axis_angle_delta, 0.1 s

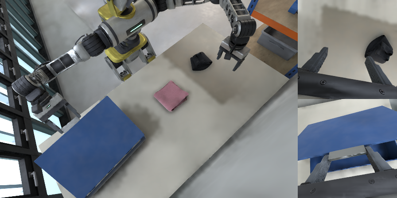R 310 -516 246, 64 7 -77, 11 -99 0, 80. L 530 220 181, -1 0 -100, -100 -1 1, 85. Base. Camera 724 -338 883, -39 19 -90, 63 77 -11

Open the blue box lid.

right position: 3.6 0.6 4.5; rotation: 0.07 -0.99 0.09 5.3; gripper: 7.4
left position: 0.0 0.0 0.0; rotation: -0.98 0.15 0.15 0.1
base: 0.0 0.0 0.0
